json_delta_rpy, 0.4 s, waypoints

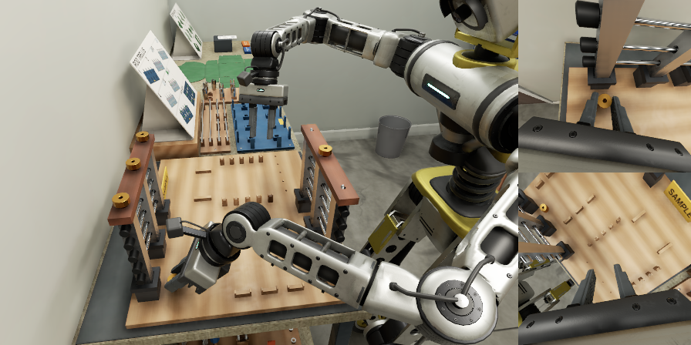R 442 -160 1019, 9 29 -95, 90 -44 -5, 34. L 646 164 899, 65 -18 -74, -26 -97 0, 24. Base. Camera 538 584 1419, -10 -82 -57, -99 12 -1

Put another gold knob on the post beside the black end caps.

{"right": {"position": {"x": 0.0, "y": 0.0, "z": 0.1}}, "left": {"position": {"x": -109.0, "y": 4.9, "z": 114.1}, "rotation": {"roll": 0.0, "pitch": 0.1, "yaw": -22.0}, "grip": 0.00}}
